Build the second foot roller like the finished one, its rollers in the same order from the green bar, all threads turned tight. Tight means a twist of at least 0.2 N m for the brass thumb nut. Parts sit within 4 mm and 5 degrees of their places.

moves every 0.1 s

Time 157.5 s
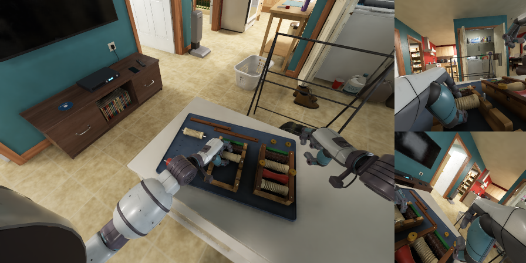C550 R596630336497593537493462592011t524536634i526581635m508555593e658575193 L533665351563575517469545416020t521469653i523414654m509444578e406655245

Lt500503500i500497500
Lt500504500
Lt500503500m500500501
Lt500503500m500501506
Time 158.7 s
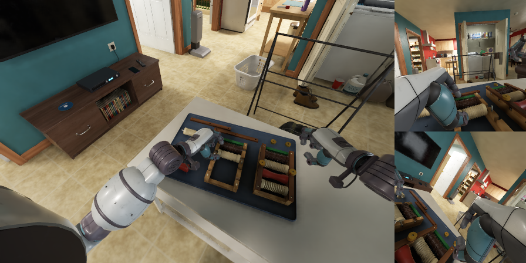C550 R596630336497593537493462592011t524536634i526581635m508555593e658575192 L518649349560579509467535412025t521474653i522410654m509446592e395650249

L445498492489500504500
L445500492489500505500
L446500493489501505500
L446500493489500505500
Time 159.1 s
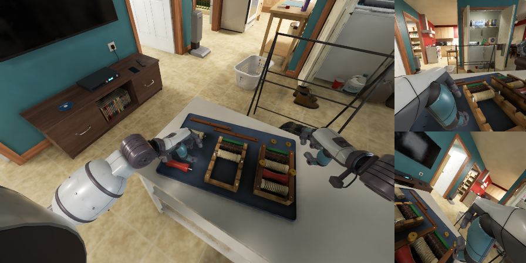C550 R596630336497593538493462592011t524536634i526581635m508555593e658575193 L495649346555583497466519408025t521474653i522410654m509446592e374638250

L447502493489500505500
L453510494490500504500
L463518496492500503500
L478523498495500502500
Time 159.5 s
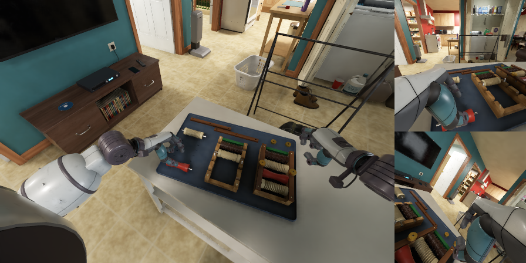C550 R596630336497593537493462592011t524536634i526581635m508555593e658575193 L477653343551585487465506406025t521474653i522410654m509446592e357623248

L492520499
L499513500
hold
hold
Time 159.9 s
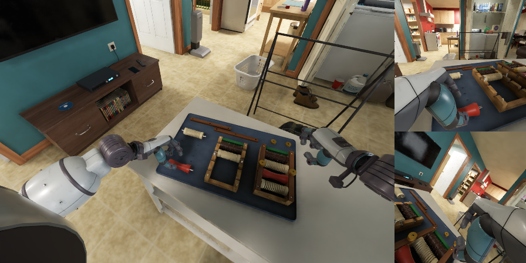C550 R596630336497593537493462592011t524536634i526581635m508554593e658575192 L476658343551585486465505406025t521474653i522410654m509446592e356622247

hold
hold
L506500496
L513500493
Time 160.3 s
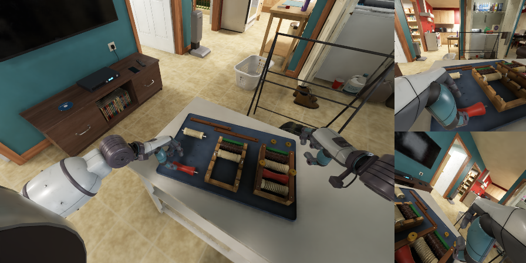C550 R596630336497593537493462592011t524536634i526581635m508554593e658575192 L478658341551585486465505406025t521474653i522410654m509446592e357623247

L515500491
L513500492500499500500
L508500495
hold
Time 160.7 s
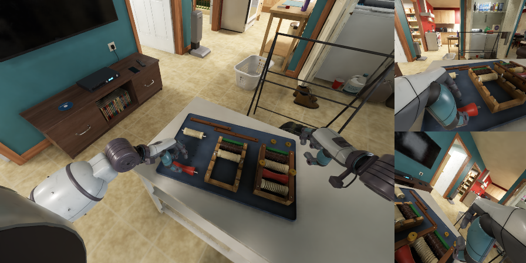C550 R596630336497593537493462592011t524536634i526581635m508554593e658575193 L482658339551585486466505406025t521474653i522410654m509446592e361627245

L500500500
hold
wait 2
L500508500t500497500i500502500
L500515500500501500500t500496500i500503500
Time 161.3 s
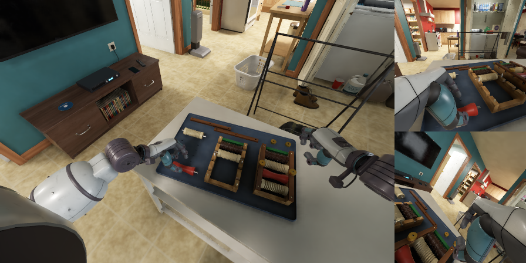C550 R596630336497593537493462592011t524536634i526581635m508554593e658575193 L482659339551585486466505406025t522473653i522410654m509446592e361627245

L500519500
L500518500t500501500i500500501
L499517500t500497500i500502500
L499513500t499500500i500500501
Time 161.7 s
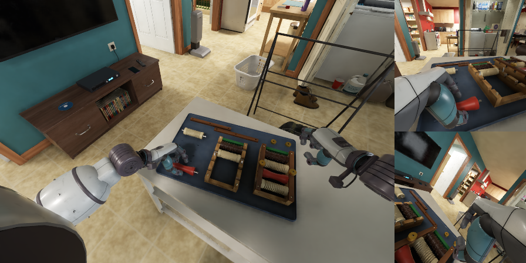C550 R596630336497593537493462592011t524536634i526581635m508555593e658575192 L482666339550585486465505406022t522471653i522412655m509446592e362628244

L500507500t500499500i500502500
Lt500495499i501507499m500500499
L500501500t500500501i500502500m500500501
Lt500501500
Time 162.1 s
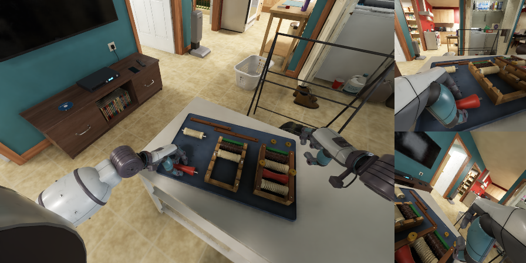C550 R596630336497593537493462592011t524536634i526581635m508554593e658575192 L482668339551585486465505406016t522467653i523417654m509446592e362629243

Lt500501500i500500501
Lt500496500i500505500
Lt500492500i501507500
Lt500490500i501507499
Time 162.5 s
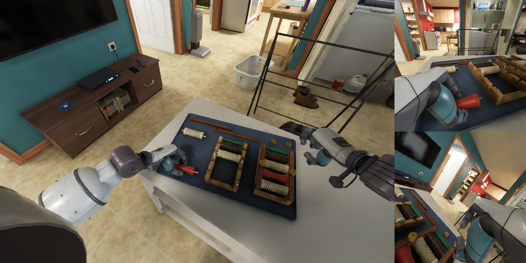C550 R596630336497593537493462592011t524536634i526581635m508554593e658575193 L482668339551585486465505406013t521466653i523419655m509446593e362629243

Lt500496500i501506500
Lt500499499i500505499m500500499
Lt501494497i501510497m500500497
Lt501487496i502514495m500501496
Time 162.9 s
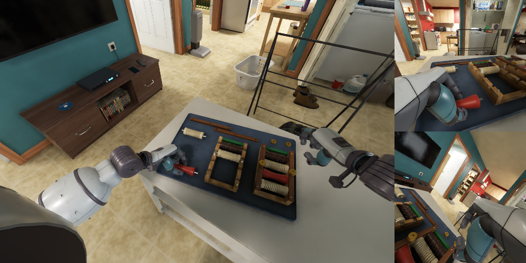C550 R596630336497593537493462592011t524536634i526581635m508555593e658575193 L482668339551585486465505406010t521465653i523422655m509446592e362629243

L500498500t502486496m500501496
L500490500t502486497m500500496
L501479500i502512497m500500496
L502468500m500500496
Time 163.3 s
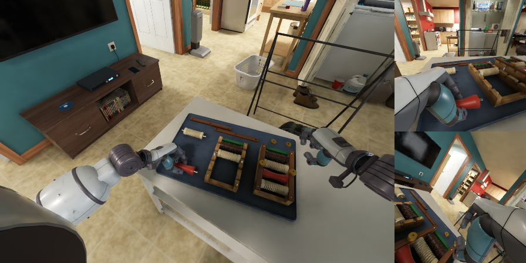C550 R596630336497593537493462592011t524536634i526581635m508554593e658575192 L482665339551585486465505406009t521464653i524423654m509446587e361628244

L506461500501500500500m500500496
L517462500504500498500
L530470499508501497500m500500496
L541483499510501496500
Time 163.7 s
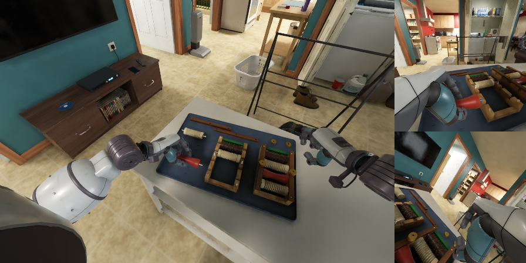C550 R596630336497593537493462592011t524536634i526581635m508555593e658575192 L489650339552585491465511407008t521463653i524422655m509446583e365631248

L547493499512501496500i502513496m500499497
L550499500513500495500
L550500500513500495500
L550501500513500495500m500499498
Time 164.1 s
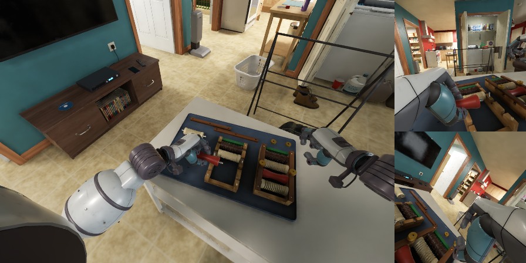C550 R596630336497593537493463592011t524536634i526581635m508555593e658575193 L509648340557582505466529411009t521463653i524422655m509445580e383644245

L548503499512501495500
L540509499510501496500
L529516500508500497500
L515520500
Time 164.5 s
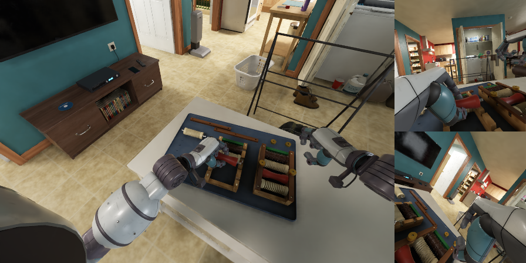C550 R596630336497593537493463592011t524536634i526581635m508554593e658575193 L526651340562577516467544416009t521463653i524422655m509444578e399652240

L505518499
L500511500
L499505500500500499500
hold
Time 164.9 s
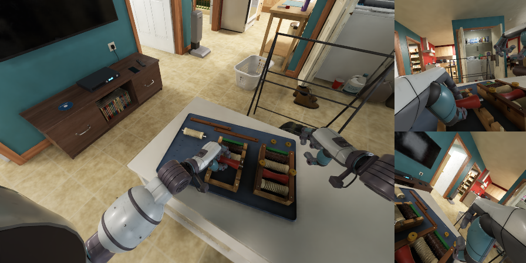C550 R596630336497593537493462592011t524536634i526581635m508554593e658575192 L528656340562576517467545417009t521463653i524422655m509444578e400653237

hold
L501504500500497500500t503487496
L501510500500495499500
L501515499500495499500
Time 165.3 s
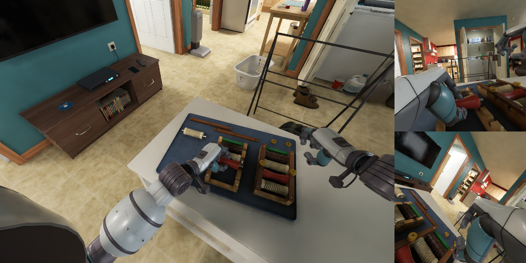C550 R596630336497593537493463592011t524536634i526581635m508555593e658575192 L528658340563576519471545416009t522463653i524422655m509444578e403654233

L500515499
L500514500
L500512501
L500508500
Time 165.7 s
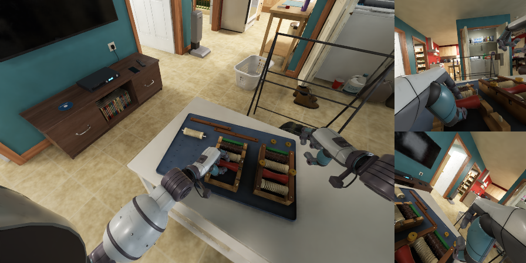C550 R596630336497593537493462592011t524536634i526581635m508555593e658575192 L528664340562576520473545415009t522463653i524422655m509444578e405655229

hold
hold
hold
Lt502490498i501509497
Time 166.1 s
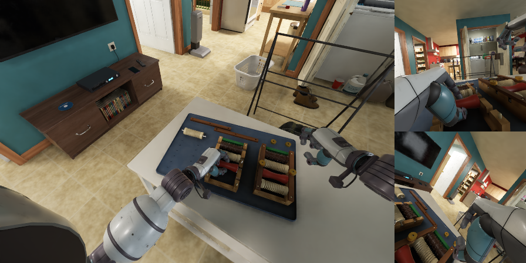C550 R596630336497593537493462592011t524536634i526581635m508555593e658575193 L528665340562576520473545415009t522463653i524422655m509444578e405655229

Lt501497499i500503499
Lt500501500i500499500
hold
Lt500501500i500499500
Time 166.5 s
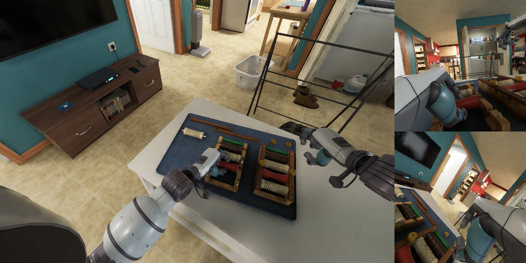C550 R596630336497593537493462592011t524536634i526581635m508554593e658575192 L528665340562576520473545415012t521465653i524421655m509444578e405655229

hold
Lt501503500i500497500
Lt501505500i500496500
Lt500504500m500500501
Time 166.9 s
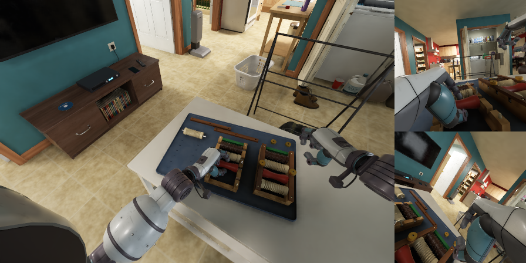C550 R596630336497593537493462592011t524536634i526581635m508555593e658575192 L528665340562576520473545415017t522469653i524417655m509444578e405655229

Lt499501500i499497500m500501507
L500498500m500502509
L500488500m500501510
L499476502m500500504
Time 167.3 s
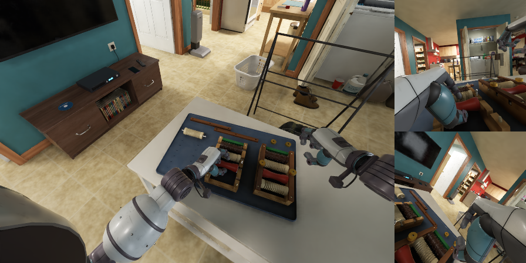C550 R596630336497593537493462592011t524536634i526581635m508555593e658575192 L528662340562575520473545415018t521469653i523415655m509446588e405655229

L495466507499500501500t500500501m500500503
L490462515497500502500m500500503
L481471529493501502500
L473485541490501503500m500500503
